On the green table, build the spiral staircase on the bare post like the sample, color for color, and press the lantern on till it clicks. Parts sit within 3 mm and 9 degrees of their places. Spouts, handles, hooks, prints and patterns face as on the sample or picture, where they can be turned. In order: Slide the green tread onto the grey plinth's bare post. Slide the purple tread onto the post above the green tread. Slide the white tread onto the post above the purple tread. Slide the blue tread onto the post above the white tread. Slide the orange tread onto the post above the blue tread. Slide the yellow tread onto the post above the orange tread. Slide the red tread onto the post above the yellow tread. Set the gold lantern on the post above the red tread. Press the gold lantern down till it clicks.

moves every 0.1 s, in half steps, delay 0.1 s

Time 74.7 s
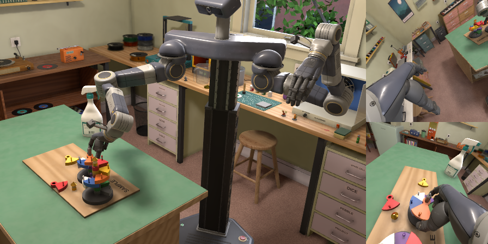C526 R418696574467593483453500588051t515502624i515592625m507544569r490540562l478540555e425638630 L604616546494600500564504577096t515512623i521394624m504394625r487393622l472396602e657633583

R510474509498490502500
R515454513498484504500r500500502l501500502
R519444517496480506500e489460519
R512454527496480506500l500500502e486458531
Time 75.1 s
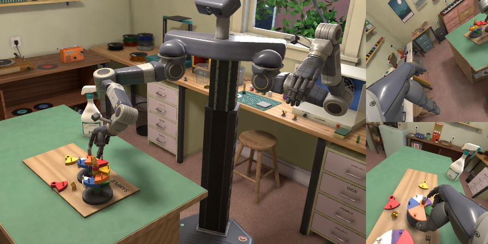C526 R420689576467592478445500584052t515501624i515592625m507544574r490540565l478540557e424635632 L604616546494600500564504577096t515512623i521394624m504394625r487393622l472396602e657633583

R502472536498484504500
R487498547
R475520557500498500500
R464534568
